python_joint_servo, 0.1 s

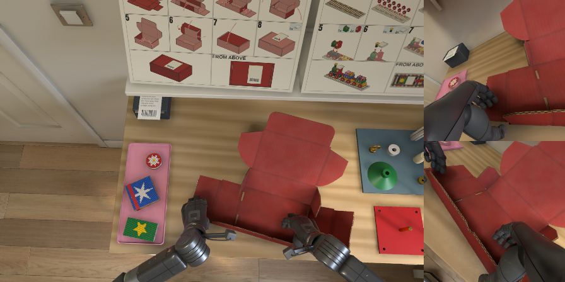R joints 81 15 -84 90 65 -67 47, 484 70 26, -28 4 -96, 82 53 -22, 70, tips 16 2 124, 21 89 126, 4 85 124, -13 83 121, -27 86 109. L joints 14 52 -10 128 26 -90 67, 439 342 26, 8 -12 -99, -84 -55 0, 45, tips 15 -17 125, 21 -77 126, 4 -77 125, -12 -78 122, -27 -79 109. Torso joints 207. Base. Camera 317 255 1163, 30 14 -94, 41 -91 -1
right.servo_j([1.415, 0.270, -1.470, 1.564, 1.131, -1.163, 0.816])
right.gripper.move(0.070)
right.move_thumb(0.016, 0.002, 0.124)
right.move_index(0.021, 0.089, 0.126)
right.move_middle(0.004, 0.085, 0.124)
right.move_ring(-0.013, 0.083, 0.121)
right.move_little(-0.027, 0.086, 0.109)
left.servo_j([0.247, 0.906, -0.176, 2.226, 0.450, -1.563, 1.172])
left.gripper.move(0.045)
left.move_thumb(0.015, -0.017, 0.125)
left.move_index(0.021, -0.077, 0.126)
left.move_middle(0.004, -0.077, 0.125)
left.move_ring(-0.012, -0.078, 0.122)
left.move_little(-0.027, -0.079, 0.109)
torso.move(0.207)
base.move(0.000, 0.000, 0.000)

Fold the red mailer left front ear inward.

right.servo_j([1.405, 0.270, -1.473, 1.550, 1.145, -1.163, 0.804])
right.gripper.move(0.071)
right.move_thumb(0.015, 0.004, 0.125)
right.move_middle(0.004, 0.088, 0.125)
right.move_ring(-0.013, 0.084, 0.121)
right.move_little(-0.028, 0.086, 0.110)
left.servo_j([0.328, 0.818, -0.253, 2.258, 0.388, -1.740, 1.272])
left.move_ring(-0.012, -0.078, 0.121)
